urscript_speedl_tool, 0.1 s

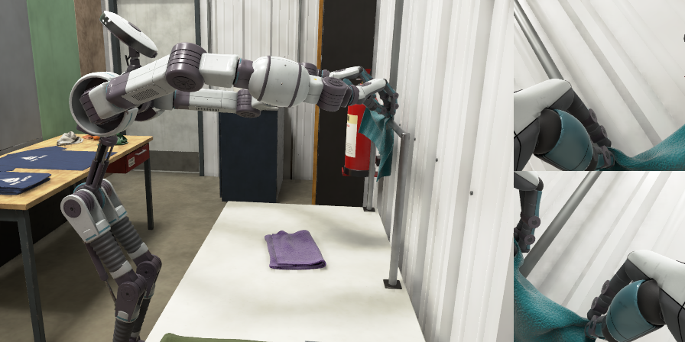R 442 199 1538, 68 67 29, 62 -74 25, 0, tips 26 45 155, 31 64 155, 5 56 152. L 423 170 1725, 73 68 -9, -67 74 9, 0, tips 26 -44 155, 31 -65 155, 6 -59 151. Base. Camera 1502, 0 26 97, 100 0 0

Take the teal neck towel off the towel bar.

speedl(in_tool([0.000, 0.000, 0.000, 0.00, 0.00, 0.00]), a=5) # right
rq_move(255) # right
set_thumb([0.000, 0.000, 0.000]) # right
set_index([0.000, 0.000, 0.000]) # right
set_middle([0.000, 0.000, 0.000]) # right
speedl(in_tool([0.000, 0.000, 0.000, 0.00, 0.00, 0.00]), a=5) # left
rq_move(255) # left
set_thumb([0.000, 0.000, 0.000]) # left
set_index([0.000, 0.000, 0.000]) # left
set_middle([0.000, 0.000, 0.000]) # left
set_base([0.000, 0.000, 0.00])
